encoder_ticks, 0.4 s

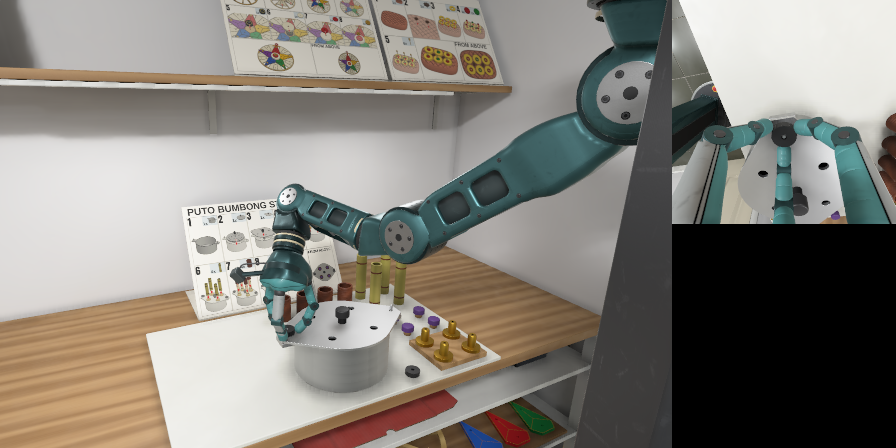R joints -47 45 52 38 -113 72, 373 406 127, 0 0 -100, 97 -25 0, 29, tips 0 -24 152, 20 11 152, -19 11 152. Torso joints 763. Base. Camera -419 351 573, 96 -4 -28, -4 -100 2
1512,2561,2639,2480,758,2870,29,0,-24,152,20,11,152,-19,11,152,763,0,0,2048

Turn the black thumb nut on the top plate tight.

1520,2435,2879,2488,968,3316,10,0,-15,149,8,4,147,-7,5,147,763,0,0,2048
